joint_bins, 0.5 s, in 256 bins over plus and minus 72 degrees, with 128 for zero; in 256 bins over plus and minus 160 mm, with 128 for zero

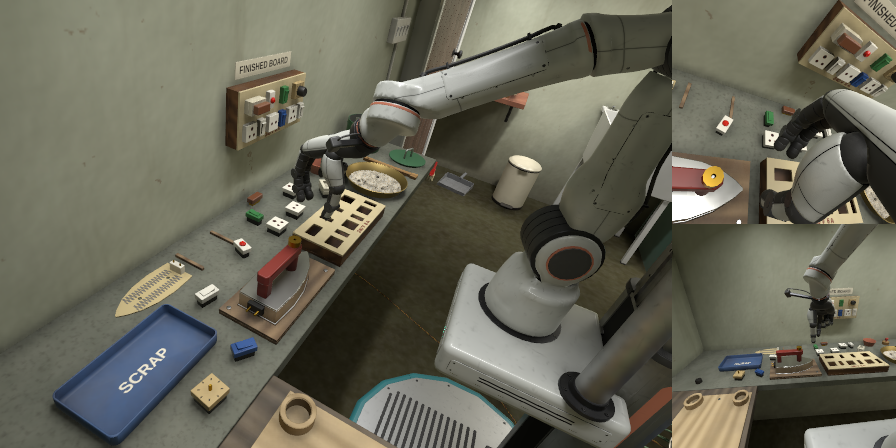R joints -14 -9 130 -53 41 59, 536 48 189, 1 0 -100, 90 -44 1, 57, tips 22 26 177, 33 104 178, 9 105 178, -14 57 94, -30 55 85. Torso joints 487. Camera 256 733 642, 26 -79 -56, -89 -41 17

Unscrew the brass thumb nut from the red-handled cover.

114 135 121 115 152 152 101 127 126 129 128 130 129 128 129 129 128 128 128 128 128 128 128
